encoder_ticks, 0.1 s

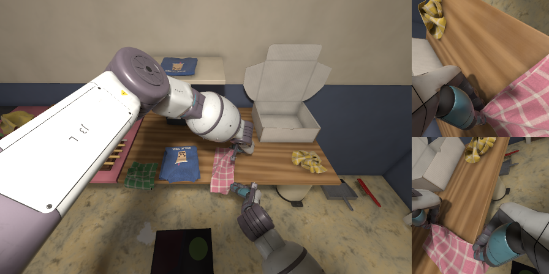R joints 10 22 -25 119 -14 -63 141, 600 -126 802, 71 54 -45, 30 -81 -50, 0, tips 21 52 154, 30 64 155, 6 58 154. L joints 107 -5 -137 69 62 -31 1, 817 -143 815, 58 42 -69, -12 89 44, 0, tips 19 -50 154, 30 -63 155, 6 -62 155. Torso joints 525. Base. Head 0 43. Camera 164 0 1504, 73 0 -68, 0 -100 0
2157,2296,1759,3397,1894,1328,3656,0,21,52,154,30,64,155,6,58,154,3271,1997,492,2829,2757,1695,2054,0,19,-50,154,30,-63,155,6,-62,155,525,0,0,2048,2047,2538

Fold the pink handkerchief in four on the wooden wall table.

2158,2296,1759,3397,1894,1327,3656,1,22,50,152,30,66,154,6,68,154,3263,2007,515,2831,2748,1678,2044,0,22,-51,152,30,-66,155,6,-69,154,524,0,0,2048,2046,2538
